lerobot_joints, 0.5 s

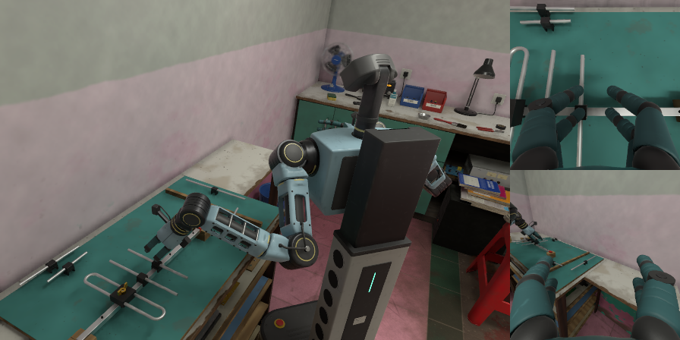R joints 4 50 -2 133 118 -51 34, 384 -81 279, 19 98 -7, 98 -18 12, 112, tips 19 -66 131, 19 66 131, -19 66 131, -19 -66 131. L joints -47 1 99 121 -112 86 -112, 28 625 102, 39 40 -83, 71 -71 -1, 31, tips 19 24 131, 19 -23 131, -19 -23 130, -19 23 131. Torso joints 612. Base. Camera -793 677 804, 82 -32 -47, -32 -94 9
{"right_j1.pos": 3.7, "right_j2.pos": 50.3, "right_j3.pos": -2.2, "right_j4.pos": 133.2, "right_j5.pos": 118.4, "right_j6.pos": -50.7, "right_j7.pos": 34.2, "right_grip.pos": 100, "right_thumb_x.pos": 18.6, "right_thumb_y.pos": -65.8, "right_thumb_z.pos": 131.2, "right_index_x.pos": 18.6, "right_index_y.pos": 65.7, "right_index_z.pos": 131.2, "right_middle_x.pos": -18.6, "right_middle_y.pos": 65.7, "right_middle_z.pos": 131.2, "right_ring_x.pos": -18.6, "right_ring_y.pos": -65.7, "right_ring_z.pos": 131.2, "left_j1.pos": -47.2, "left_j2.pos": 1.1, "left_j3.pos": 98.7, "left_j4.pos": 121.5, "left_j5.pos": -112.1, "left_j6.pos": 85.8, "left_j7.pos": -112.1, "left_grip.pos": 28, "left_thumb_x.pos": 18.6, "left_thumb_y.pos": 23.8, "left_thumb_z.pos": 130.8, "left_index_x.pos": 18.6, "left_index_y.pos": -23.5, "left_index_z.pos": 131.2, "left_middle_x.pos": -18.6, "left_middle_y.pos": -22.5, "left_middle_z.pos": 129.9, "left_ring_x.pos": -18.6, "left_ring_y.pos": 23.3, "left_ring_z.pos": 131.3, "t1.pos": 612.0, "forward.pos": 0.0, "left.pos": 0.0, "turn_left.pos": 0.0}

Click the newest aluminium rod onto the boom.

{"right_j1.pos": 3.7, "right_j2.pos": 50.4, "right_j3.pos": -2.1, "right_j4.pos": 133.2, "right_j5.pos": 118.4, "right_j6.pos": -50.8, "right_j7.pos": 34.2, "right_grip.pos": 100, "right_thumb_x.pos": 18.6, "right_thumb_y.pos": -65.8, "right_thumb_z.pos": 131.2, "right_index_x.pos": 18.6, "right_index_y.pos": 65.7, "right_index_z.pos": 131.2, "right_middle_x.pos": -18.6, "right_middle_y.pos": 65.7, "right_middle_z.pos": 131.2, "right_ring_x.pos": -18.6, "right_ring_y.pos": -65.7, "right_ring_z.pos": 131.2, "left_j1.pos": -48.6, "left_j2.pos": 2.8, "left_j3.pos": 100.2, "left_j4.pos": 120.1, "left_j5.pos": -110.2, "left_j6.pos": 86.9, "left_j7.pos": -111.6, "left_grip.pos": 28, "left_thumb_x.pos": 18.6, "left_thumb_y.pos": 23.9, "left_thumb_z.pos": 130.7, "left_index_x.pos": 18.6, "left_index_y.pos": -23.3, "left_index_z.pos": 131.1, "left_middle_x.pos": -18.6, "left_middle_y.pos": -23.9, "left_middle_z.pos": 131.5, "left_ring_x.pos": -18.6, "left_ring_y.pos": 23.1, "left_ring_z.pos": 131.2, "t1.pos": 611.2, "forward.pos": 0.0, "left.pos": 0.0, "turn_left.pos": 0.0}
